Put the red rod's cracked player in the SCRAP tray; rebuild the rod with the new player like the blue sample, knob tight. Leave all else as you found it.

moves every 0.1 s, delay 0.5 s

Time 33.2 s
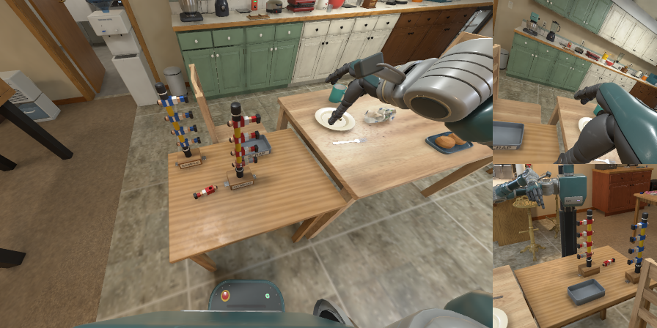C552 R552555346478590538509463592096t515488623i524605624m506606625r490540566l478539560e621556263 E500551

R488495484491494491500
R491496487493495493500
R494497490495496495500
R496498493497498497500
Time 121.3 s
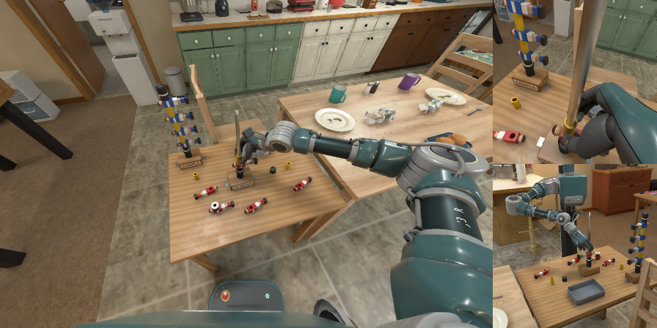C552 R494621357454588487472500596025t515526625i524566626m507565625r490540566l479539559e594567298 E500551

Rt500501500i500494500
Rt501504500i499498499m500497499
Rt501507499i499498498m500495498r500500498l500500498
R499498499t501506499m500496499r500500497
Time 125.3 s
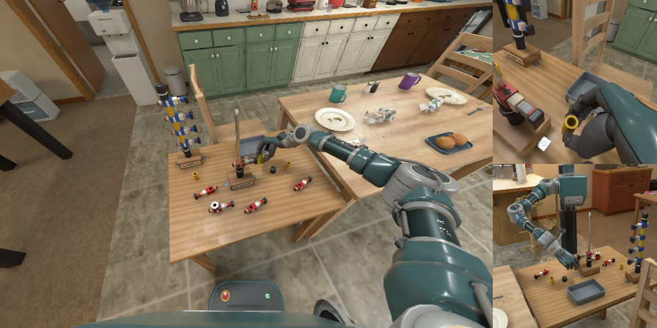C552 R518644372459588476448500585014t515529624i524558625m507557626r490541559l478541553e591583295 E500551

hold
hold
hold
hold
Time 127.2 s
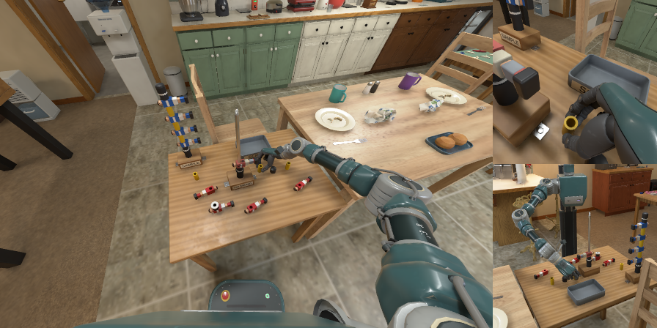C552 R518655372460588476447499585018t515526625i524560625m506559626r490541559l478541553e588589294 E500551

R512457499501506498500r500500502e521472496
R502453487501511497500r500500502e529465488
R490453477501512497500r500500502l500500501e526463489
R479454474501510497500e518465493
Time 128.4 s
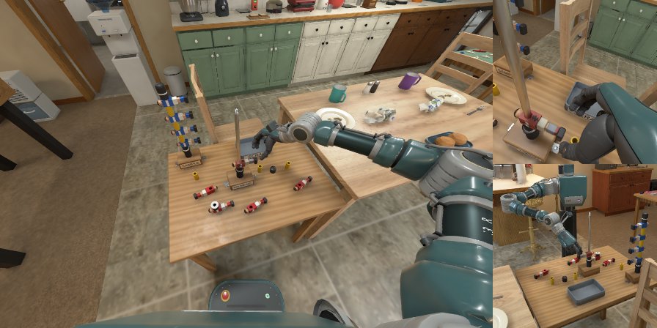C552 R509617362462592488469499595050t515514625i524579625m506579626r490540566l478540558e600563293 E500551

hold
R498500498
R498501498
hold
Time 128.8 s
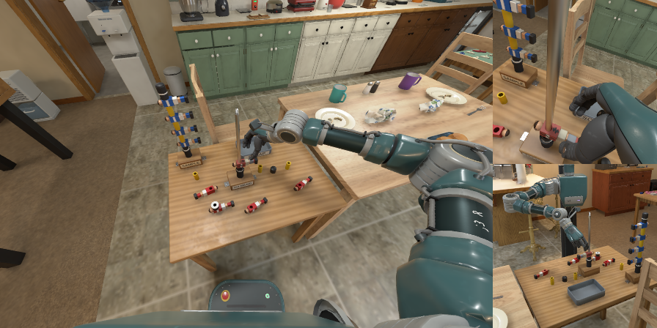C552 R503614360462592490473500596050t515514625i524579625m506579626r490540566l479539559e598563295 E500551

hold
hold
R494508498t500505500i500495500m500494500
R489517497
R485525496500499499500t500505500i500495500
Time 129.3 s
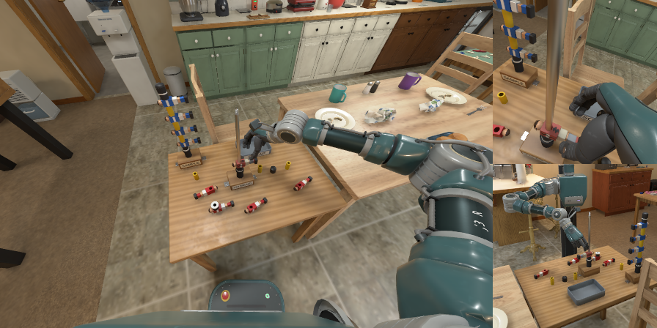C552 R503615359462592490472500596050t515514625i524579625m506579626r490540566l479539559e598563295 E500551

R484525496t500505500i500495500m500494500
R486523495t500505500i500495500m500494500
R489517496t500505500i500495500m500494500
R494509497t500505500i500494500m500494500
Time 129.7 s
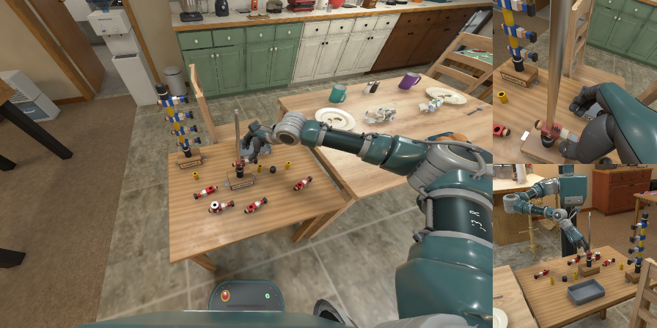C552 R501618359462592489472500596043t515517625i524575625m506575626r490540566l479539559e596565296 E500551

R497503499t500505500i500495500m500494500
Rt500506500i500494500m500494500
Rt500506500i500494500m500494500
Rt500501500i500494500m500499500
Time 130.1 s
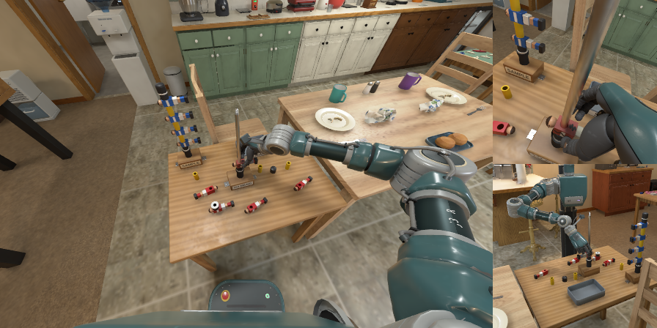C552 R496628358463592489471500596031t515523625i524569625m506568626r490540566l479539559e593571298 E500551

Rt500503499i500498500m500498499
Rt501508498i499497499m500496498r500500499
Rt501514496i499496498m500494497r500500497l500500498
Rt502517496i498494498m500492497l501500497
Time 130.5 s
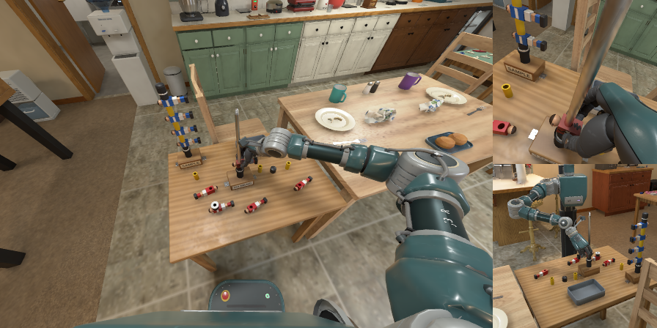C552 R495629358463592489472500596020t515527625i524563626m506562626r490540566l479539559e592571298 E500551

Rr500500497
Rt501515496r500500497l501501497
Ri499493498r500500497
Rr500500497l500500498
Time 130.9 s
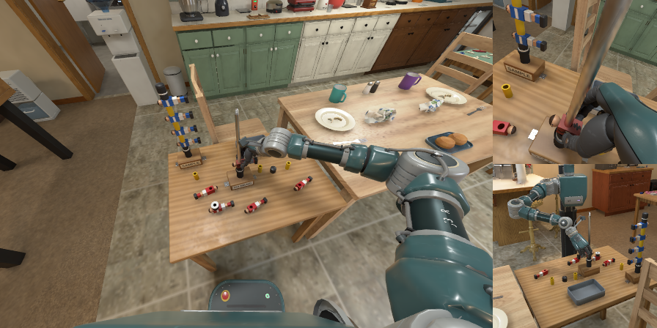C552 R495629358463592489472500596019t515527625i524562626m506561626r490540565l479539559e592571298 E500551

R500499500r500500497l500500498
hold
Rr500501497l500501498
R499499499
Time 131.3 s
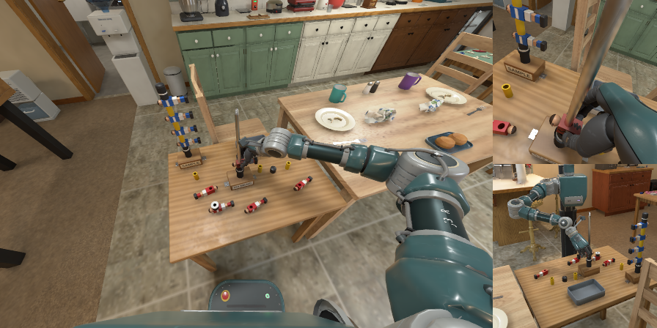C552 R495629358463592489472500596018t515528625i523562626m507561626r490540561l479540555e592571299 E500551

hold
R499491499i499494498r500501499l500501499e501492501
R499478499
R499462499
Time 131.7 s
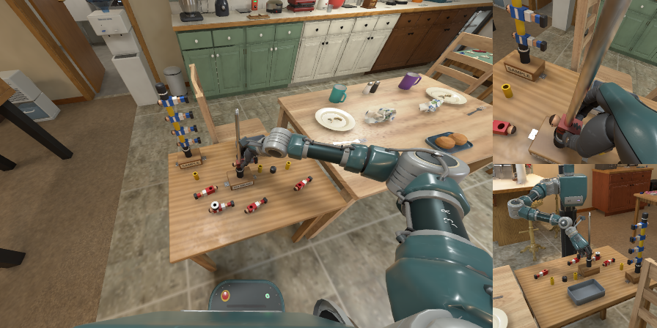C552 R496628358463592489472500596018t515528625i523561626m507561626r490540558l479540553e592571299 E500551

R499450500r499501499l500501499
R499443500e503470502
R499441500
R499441499
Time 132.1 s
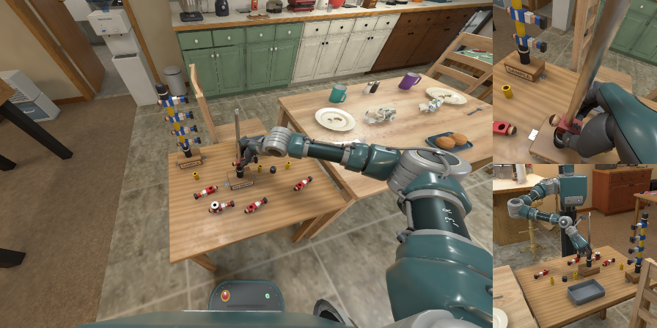C552 R495625358463592489472500596018t515528625i523561626m507561626r490542557l478541552e593569299 E500551

R498441499
R498441499
R498441500e496471501
R499441500
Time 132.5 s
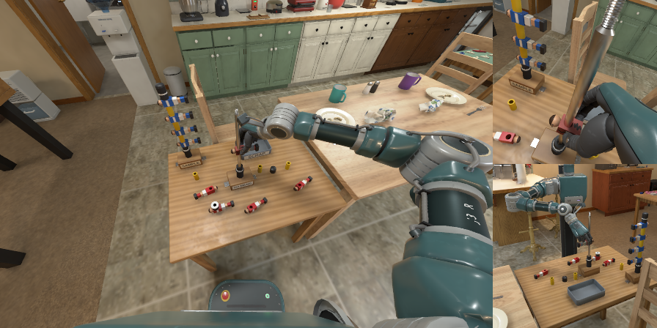C552 R496603358463592489472500596018t514528625i523561625m507561626r490542556l478542551e594557299 E500551

R499441500
R499447502
R500458505500501499500
R502477512500504499500
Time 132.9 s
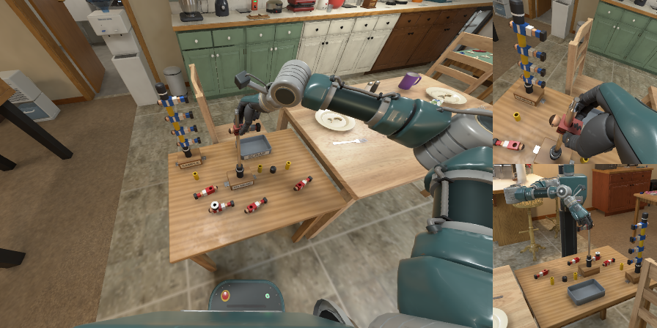C552 R495582358462592489472500596018t515528625i523561625m507561626r490542556l478542551e594550300 E500551

R506498521500506500500
R509518531500509500500e496505504
R511531537500511500500
R511537538501512500500
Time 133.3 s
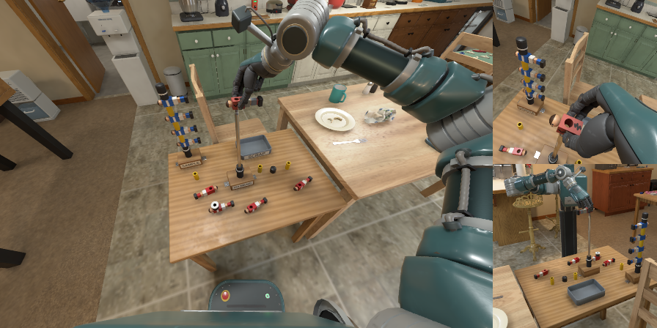C552 R496559358462592489472500596018t514528625i523561625m507561626r490542556l478542551e591539300 E500551

R511542536501512500500
R510545533501513500500
R509548529500513500500e491518508
R508549527500513500500
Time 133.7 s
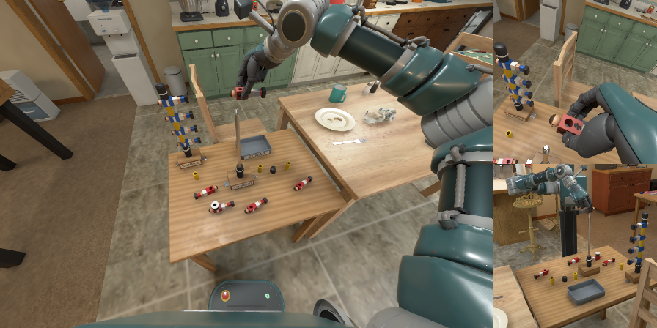C552 R499562371462592494484500599018t514528625i523561625m507561626r490542556l478542551e588538302 E500551

R508549526501514499500
R509550526501515499500
R508549526500515500500
R509549527500516500500e479520510
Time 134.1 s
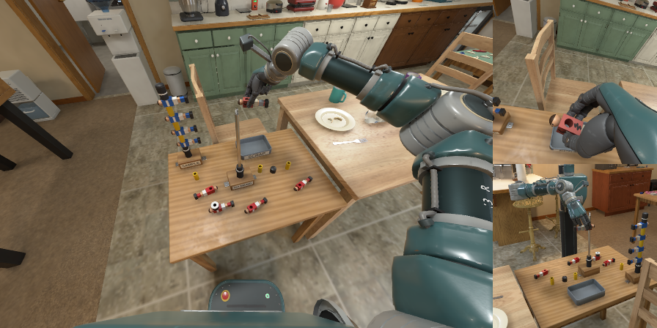C552 R504580386461592500501500600018t514528625i523561625m507561626r490542556l478542551e585546305 E500551

R509548527501517500500
R509549525501517499500
R507551521500515499500
R505547515500511500500
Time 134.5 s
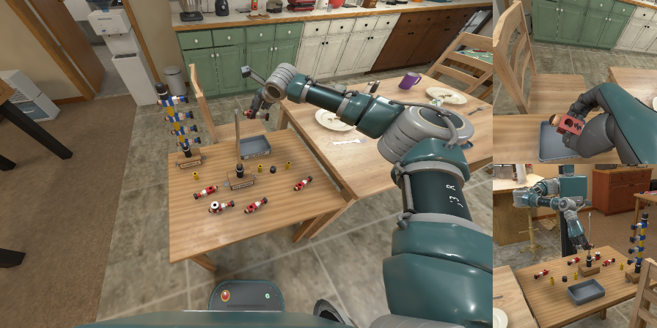C552 R508601397462592508521500598018t514528625i523561625m507561626r490542556l478542551e579555308 E500551

R502538507
R501525501501502500500e489513501
Re494504501
R499501499
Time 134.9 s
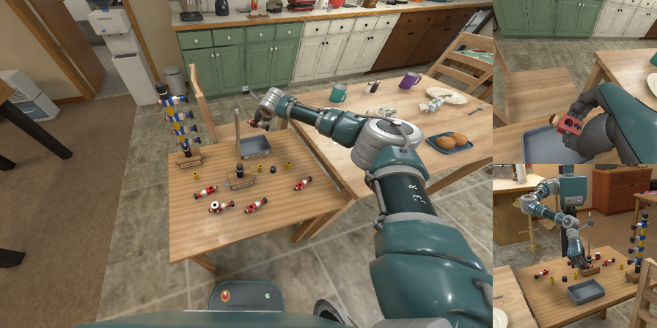C552 R512622408465592516543500590018t514528625i523561625m507561626r490542556l478542551e569565312 E500551

hold
hold
R498510498t503515496i500495498r500501500
R497522497
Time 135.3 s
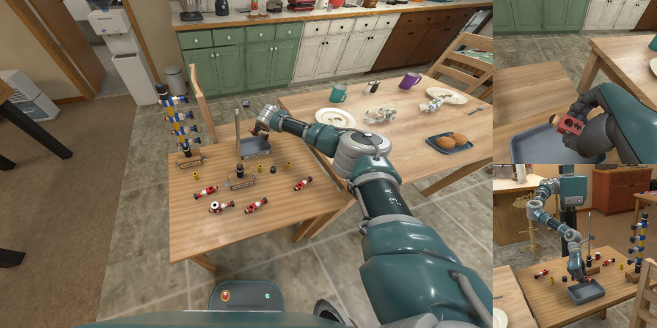C552 R513634411465592518547500588018t514528625i523561625m507561626r490542556l478542551e565571312 E500551

R496532496500499499500
R495534497
R497534497
R498530497
R499522498e487511499
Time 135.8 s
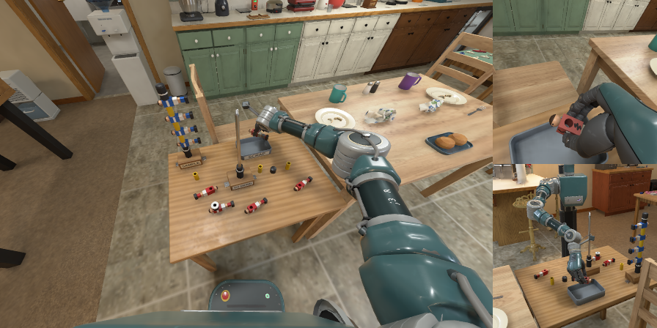C552 R513637411466592518547500588018t515528625i524562625m507561626r490543556l478542551e563574312 E500551

R499515499e489506500
R500507499
hold
Rt500515496
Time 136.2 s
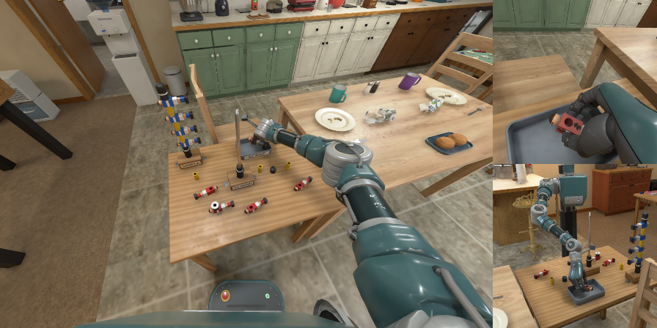C552 R512651410466592518546500589018t516528625i524562625m507561626r490543556l478542551e558581311 E500551

hold
hold
hold
R499499499500499500500t500507498i499497499m499496498
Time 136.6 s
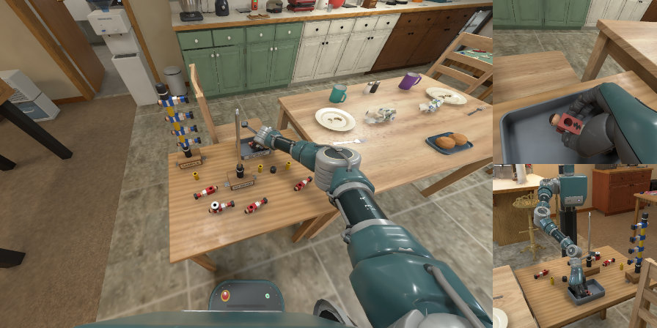C552 R512656410466592518546500589018t516528625i524562625m507561626r490543556l478542551e556582311 E500551

R499499499500498500500t501500500i500499500m500499500
R499499499500499500500t500499500i500501500m500501500
R499499498500501500500t500499500i500502500m500502500
Rt500499500i500503500m500503500
R499497499500499500500t500498500i500503500m500503500
R499489499t499496500i500505500m500507500r500498503l500498503
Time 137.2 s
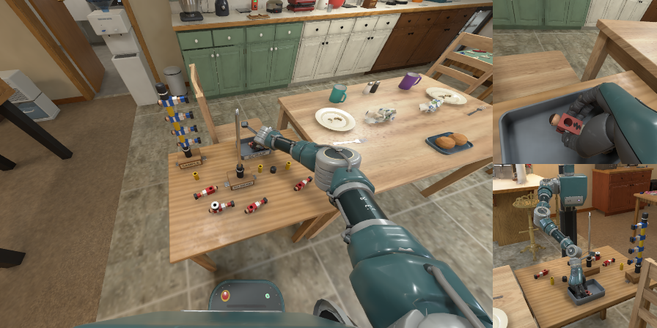C552 R512656410466592518545500589019t516528625i524562625m506561625r490543556l478542551e556583311 E500551

R500480499t499498500r500497504l500499503
R500472498500501500500r500498507l500499503
R499467499l501498504
R499470499500501500500t500501500r500500504
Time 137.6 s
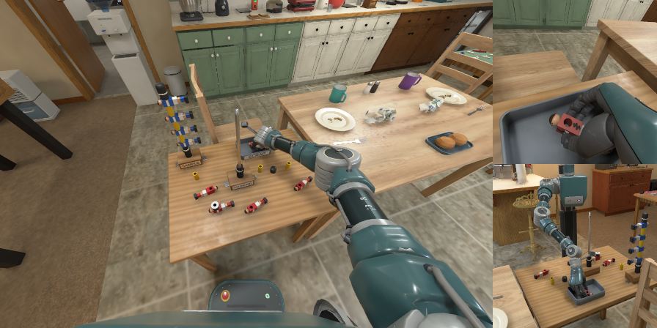C552 R512656410466592518546500589023t516526625i524564625m506563626r490543556l478542551e556582311 E500551

R499477499l501499503
R499489498r500500502l501499502
R499495499r500500502l500500502
Rl500500502
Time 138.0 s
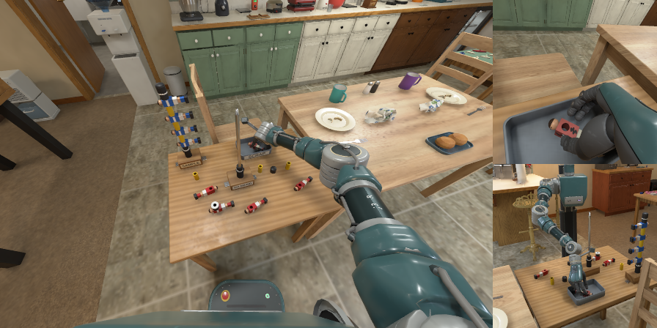C552 R512648410466592518546500589031t515523625i524569625m506570626r490540561l478541554e561578312 E500551

hold
R501499497t500498500i499502500m500502500
R509498489500495500500t500493500i499508500m500507500e517495496
R520498479500490500500t500491500i500510500m500509500e535493490
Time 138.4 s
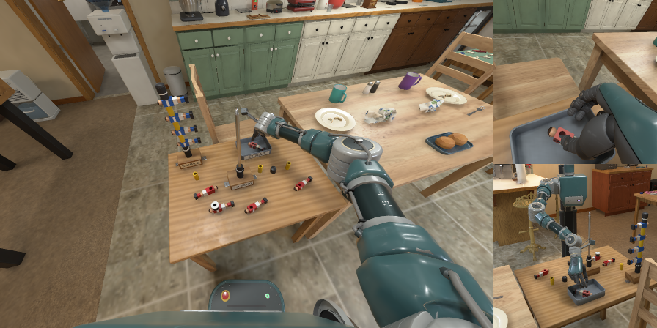C552 R512640410466592518546500589031t515524625i524569625m506570626r490540565l479539558e563575312 E500551

R533497469500485500500e551492482
R539496463500482500500e557492474
R542495460500480499500e555487471
R541495460500481499500
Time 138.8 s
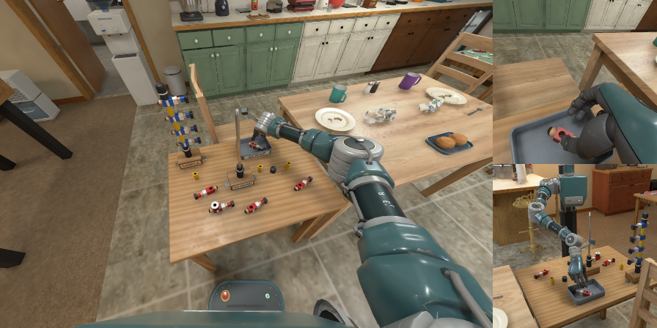C552 R512640409466592518546500589032t515523625i524570625m506571626r490540566l478539559e563575312 E500551

R542493462500485499500
R541490465499489499500
R531488471499494499500
R516490476499497499500
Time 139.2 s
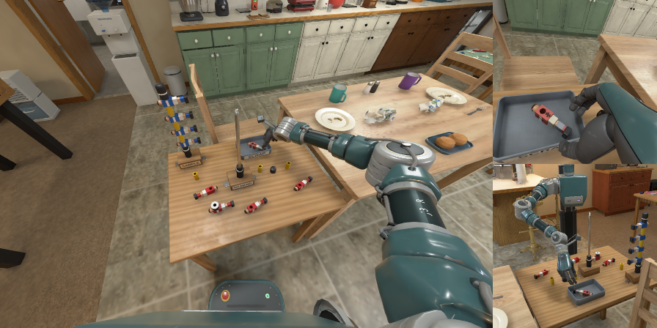C552 R528639394464593509522499598049t515515625i524579625m506579626r490540566l478539559e588570302 E500551

R492495480500496499500
R471500481500494499500e499499501
R455504480500492500500e491502510
R448505479500490500500
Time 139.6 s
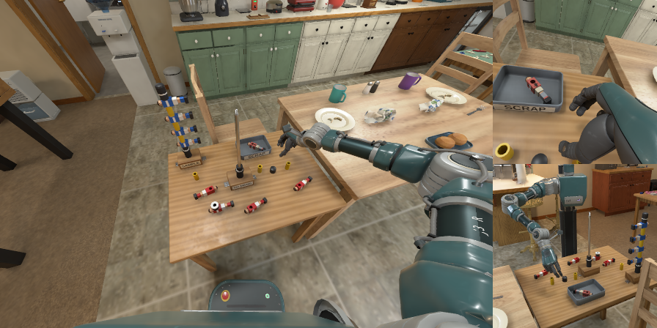C552 R544635381464593503506499600049t515515625i524579625m506579626r490540566l478539559e604565289 E500551

R445506478500489500500
R445505478500490499500
R445506478500490499500
R445506478500490500500e477508519
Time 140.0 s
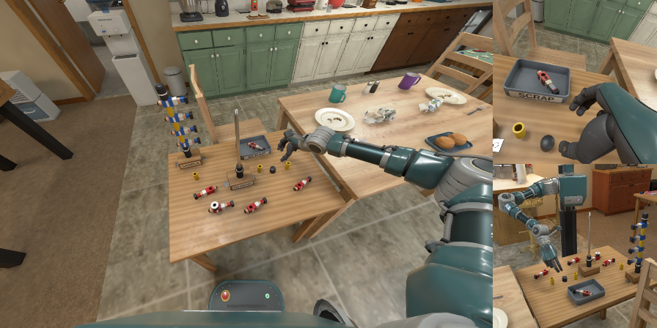C552 R535635373465594500498499600049t515515625i524579625m506579626r490540566l478539559e605565288 E500551

R445506478500489500500
R446505479500489500500
R446505478500490500500
R446505478500490500500e468509518
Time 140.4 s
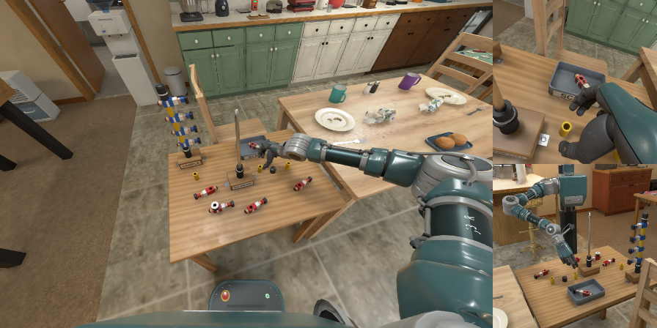C552 R513638364466594495483499599049t515515625i524579625m506579626r490540566l478539559e598569294 E500551

R445506477500489500500e465508518
R431507469501487497500e455510521
R494499498500500499500t500502500i500498500m500498500e502499499 B500500500
R500497497501502497500 B498500504
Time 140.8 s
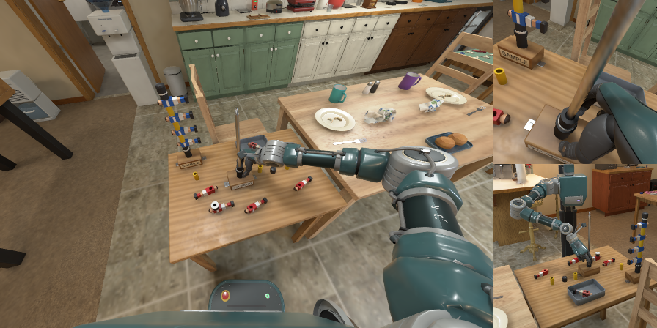C552 R491640355468594490469500595049t515515625i524579625m506579626r490540566l478539559e587573302 E500551

hold
R498499496
hold
hold
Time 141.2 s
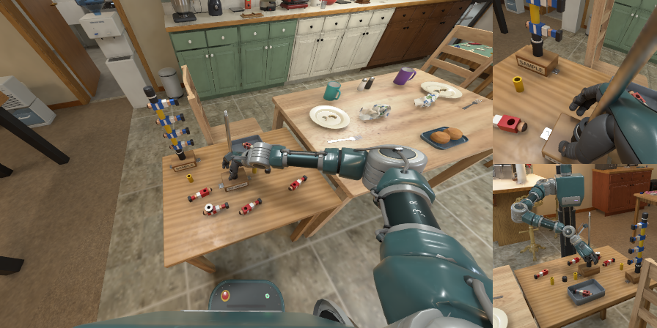C552 R478641351456588483462500593049t515515625i524579625m506579626r490541565l478539559e577575302 E500551

R494501494r501498501
R496501495
R496501496
R497501497
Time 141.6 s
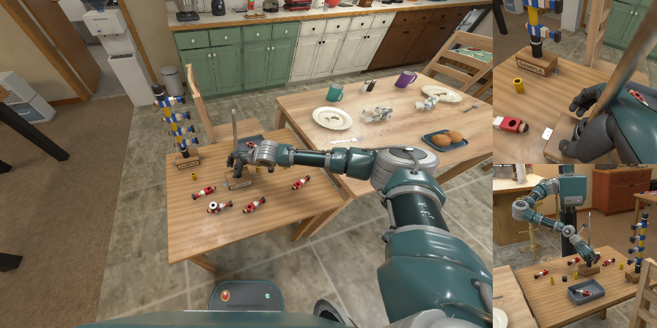C552 R485640355459590484465500594046t516517625i524577625m506577626r490541566l478539559e583573303 E500551

R498500498
R499500499
Rr499500500
R500500499r499501500
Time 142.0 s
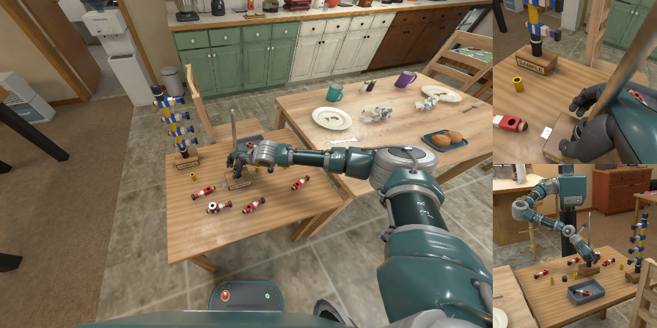C552 R485640355460590485465500594046t516517625i524577625m506577626r490540566l478539559e584573303 E500551

R500500500
R503499501t499498500i500501500m500502500
R512493504
R524487508
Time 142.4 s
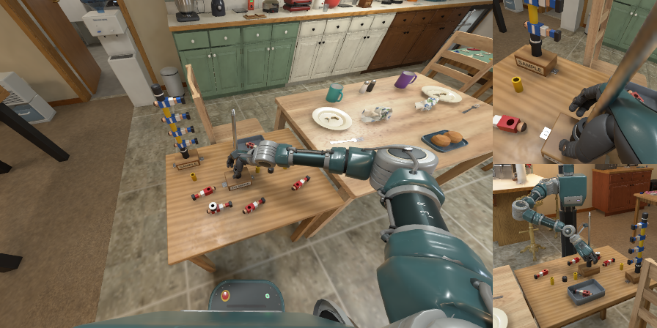C552 R486640356461591486465500594046t516517625i524577625m506577626r491539567l479539559e584573303 E500551

R533483511
R537481510501501499500e522477489
R538480501501503498500
R538480488501505497500
R537482472501508496500
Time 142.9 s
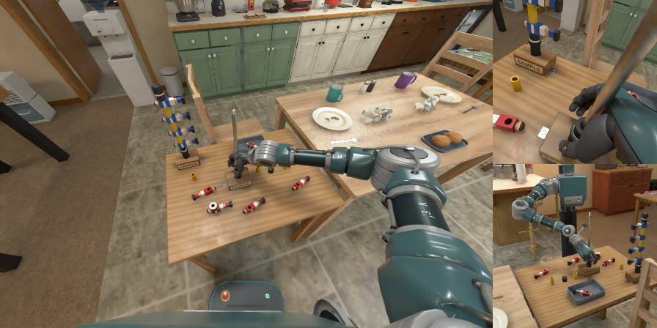C552 R489639357462591486465499594048t515515625i524578625m506579626r490540567l478539559e588570302 E500551

R532484462501510496500
R515490458501509496500
R495496459501507496500
R473503463500504496500e492509508
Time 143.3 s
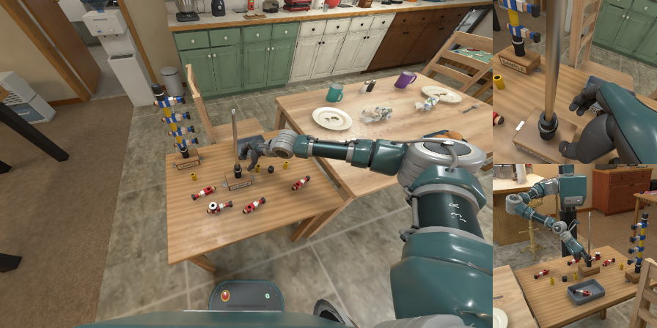C552 R505631359463592489468499595049t515515625i524578625m506579626r490540567l478539559e598562295 E500551

R459508466500501496500e479513522
R451510468500500497500e470517529
R449512469500499497500e463521531
R447512476500497497500e456520532
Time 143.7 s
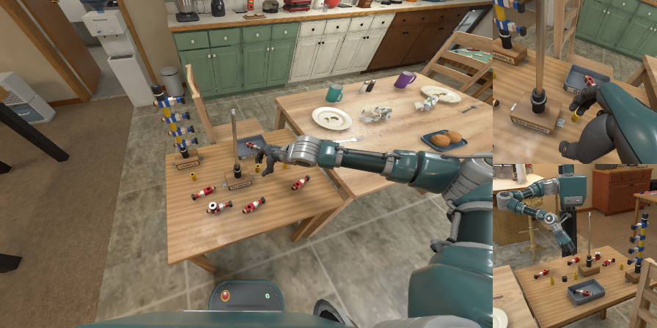C552 R515626347466594494479498598049t515515625i524578625m506579626r490540567l478539559e607562286 E500551

R446515485501495496500e451519531
R447517501501492496500e450512528
R451519517501488496500e454505523
R458519532501485496500e459498519
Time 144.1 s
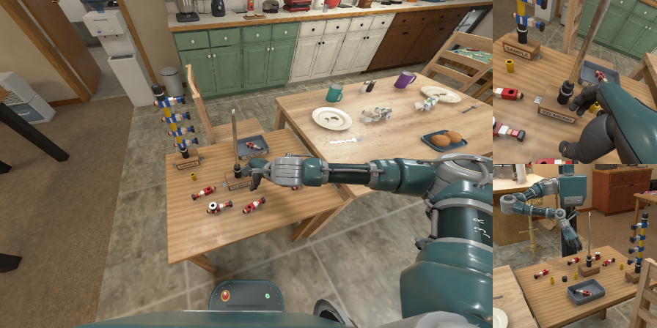C552 R499629331471596496482499598049t515515625i524578625m506579626r490540567l478539559e596570296 E500551

R466517539501485497500
R475513536501487498500
R483509527501490498500
R492504515
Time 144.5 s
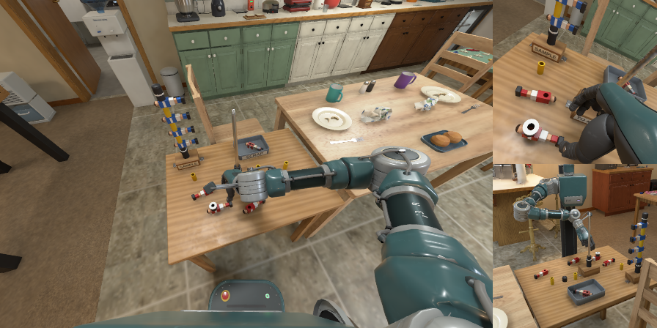C552 R478636328477597494473499596049t515515625i524578625m506579626r490540567l478539559e576575308 E500551

hold
R500499500
hold
R498502499t500504500i500497500m500496500
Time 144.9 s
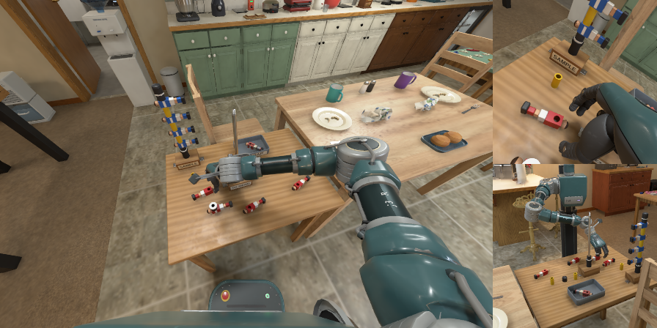C552 R465643342483598491455500589049t515515625i524578625m506579626r490540567l478539559e564574312 E500551

R495510497500499501500t500506500i500495500m500494500
R492519496
R490525495500499501500t500506500i500495500m500494500e490515498
R489527494499499502500t500506500i500495500m500494500e488516498
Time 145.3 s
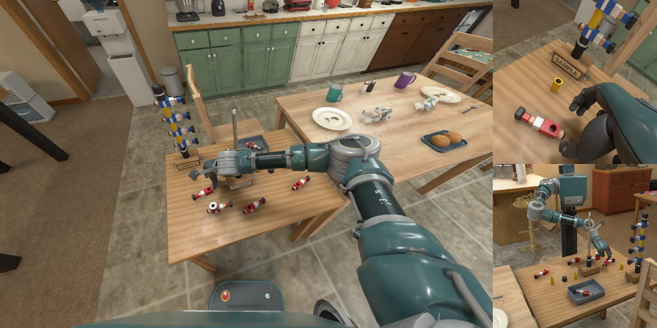C552 R464643345484598491453500588049t515515625i524578625m506579626r490540567l478539559e563573313 E500551

R490524495i500495500m500494500
R493518496t500506499i500495500m500494499
R496509497t500506499i500495500m500494499
Rt500506500i500495500m500495500
